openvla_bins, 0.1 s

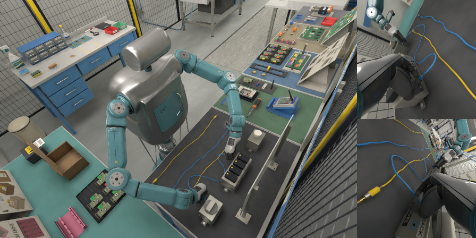R 129 408 992, 35 73 58, 54 -67 51, 0, tips 20 38 105, 19 53 107, 7 45 63. L 314 221 1114, 35 74 57, 59 -65 48, 0, tips 18 -37 106, 20 -53 106, 7 -44 69. Base. Camera 1056, -13 -66 -74

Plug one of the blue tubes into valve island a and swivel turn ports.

128 128 128 128 128 128 0 128 128 128 128 128 128 128 128 128 127 127 128 128 128 128 22 128 128 128 127 127 129 128 128 128 128 128 128
